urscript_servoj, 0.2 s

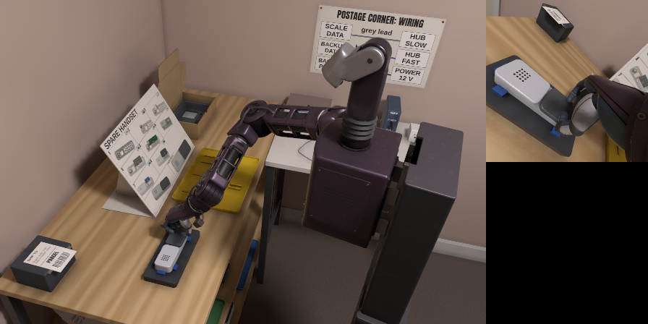R joints 75 18 -115 97 28 -59 97, 491 31 54, 0 2 -100, 98 21 1, 12, tips 14 21 90, 15 55 91, 5 36 62, -9 34 55, -18 32 50. Torso joints 714. Base. Camera -39 758 1003, 33 -73 -60, -90 -43 4
servoj([1.3157, 0.3126, -2.0115, 1.6952, 0.4853, -1.0328, 1.6859])
rq_move(217)
set_thumb([0.014, 0.021, 0.090])
set_index([0.015, 0.055, 0.091])
set_middle([0.005, 0.036, 0.062])
set_ring([-0.009, 0.034, 0.055])
set_little([-0.018, 0.032, 0.050])
set_torso([0.714])
set_base([0.000, 0.000, 0.0000])

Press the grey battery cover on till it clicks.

servoj([1.3098, 0.3115, -2.0125, 1.6903, 0.4797, -1.0306, 1.6874])
set_thumb([0.015, 0.022, 0.091])
set_index([0.015, 0.057, 0.092])
set_middle([0.005, 0.036, 0.063])
set_ring([-0.009, 0.034, 0.056])
set_little([-0.018, 0.033, 0.050])
set_base([0.000, 0.000, 0.0001])
